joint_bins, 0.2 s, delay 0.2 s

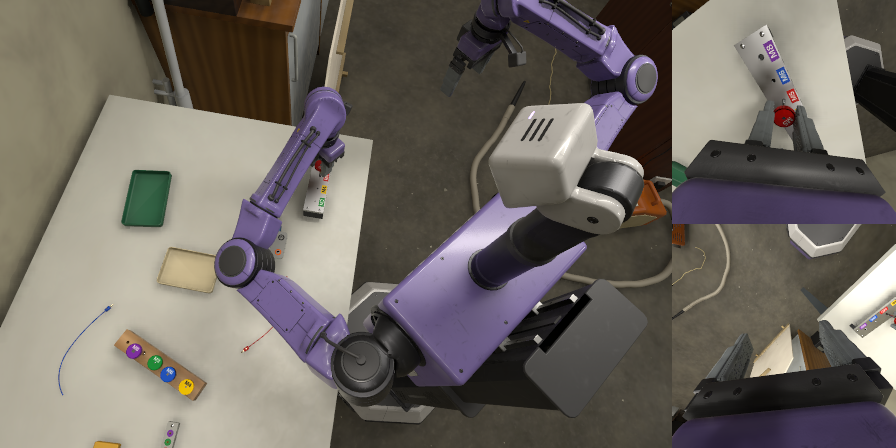R joints 155 77 58 118 -4 -146 101, 366 -337 269, 0 0 -100, 0 100 0, 94. L joints 75 12 112 91 -51 -140 -140, 470 -19 92, 0 0 -100, -100 -5 0, 29. Torso joints 649. Base. Camera 110 334 949, 24 -30 -92, -66 -74 7

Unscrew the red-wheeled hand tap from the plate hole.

128 128 128 128 128 128 128 255 140 133 115 130 127 147 180 59 128 128 128 128
